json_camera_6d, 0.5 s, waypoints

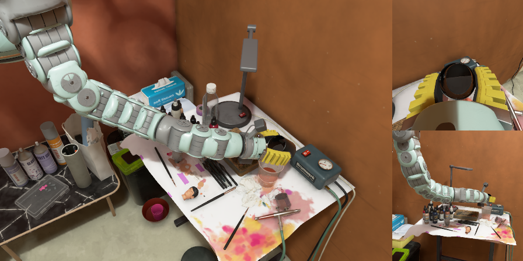R 228 46 781, 94 6 32, 20 68 -71, 54. Camera 1406, 0 -72 -69
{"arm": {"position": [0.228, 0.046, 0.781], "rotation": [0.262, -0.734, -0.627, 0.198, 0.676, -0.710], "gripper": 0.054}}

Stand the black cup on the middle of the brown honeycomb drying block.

{"arm": {"position": [0.222, 0.041, 0.781], "rotation": [0.524, -0.684, -0.508, 0.198, 0.677, -0.709], "gripper": 0.045}}
